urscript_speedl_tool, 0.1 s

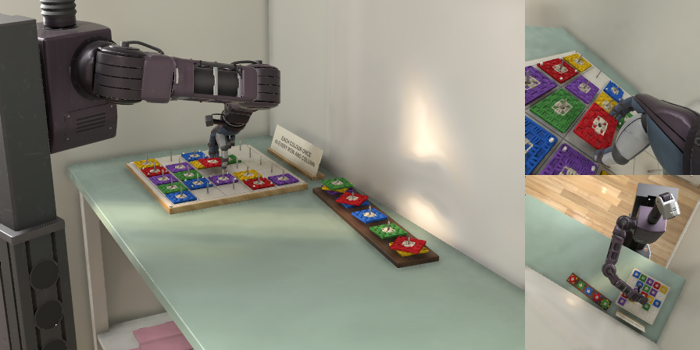R -118 670 1960, -6 100 -2, -40 -1 92, 55, tips 13 6 104, 20 73 105, 5 74 105, -8 35 49, -18 35 45. Base. Camera 717, 0 34 94, 100 1 0

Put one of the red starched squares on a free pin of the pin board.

speedl(in_tool([0.000, 0.000, 0.000, 0.00, 0.00, 0.00]), a=5)
rq_move(128)
set_thumb([0.000, 0.000, 0.000])
set_index([0.000, 0.000, 0.000])
set_middle([0.000, 0.000, 0.000])
set_ring([0.000, 0.000, 0.000])
set_little([0.000, 0.000, 0.000])
set_base([0.000, 0.000, 0.00])
